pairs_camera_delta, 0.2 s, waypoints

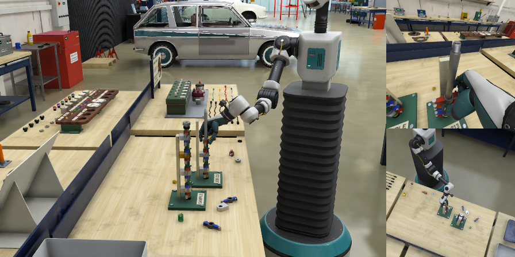R 58 53 1821, -32 94 -8, -75 -20 62, 22, tips 15 20 124, 15 71 125, 6 44 65, -10 42 58, -22 40 53. Base. Camera 1587, -1 -95 -32

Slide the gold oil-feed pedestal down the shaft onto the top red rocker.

position x=+0 y=+0 z=+0 grip=-2 thumb thumb_x=+0 thumb_y=+2 thumb_z=+0 index index_x=+0 index_y=+1 index_z=+0 middle middle_x=+0 middle_y=-1 middle_z=+7 ring ring_x=+0 ring_y=-1 ring_z=+3 little little_x=+1 little_y=-1 little_z=+5 | base forward=+0 left=+0 turn_left=+0.0
